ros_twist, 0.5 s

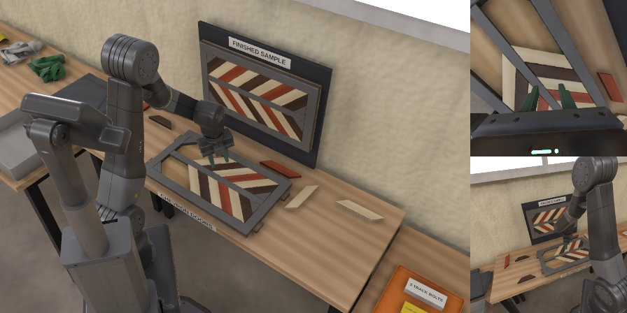R 333 -331 80, 8 -11 -99, 17 -98 12, 39. Base. Camera -690 -170 1124, 70 -15 -70, -21 -98 -1

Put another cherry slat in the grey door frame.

twist: {linear: {x: -0.007, y: -0.233, z: 0.000}, angular: {x: 0.00, y: 0.08, z: 0.60}}
gripper: {position: 0.039}
cmd_vel: {linear: {x: 0.000, y: 0.000}, angular: {z: 0.000}}
